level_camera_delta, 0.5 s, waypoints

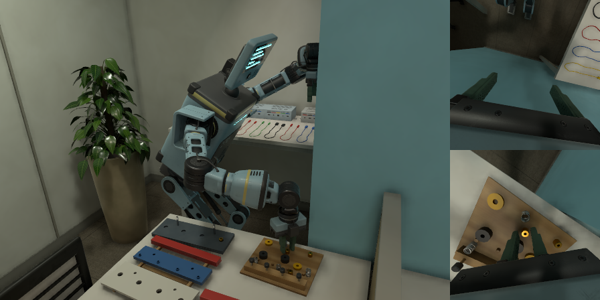R 178 767 954, 0 100 0, 94 0 33, 24. L 393 401 1587, 0 100 0, 41 0 91, 110. Base. Camera 1547, -2 38 92, 100 5 0

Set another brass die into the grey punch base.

R500503500500500500482 L500500500 B500500500
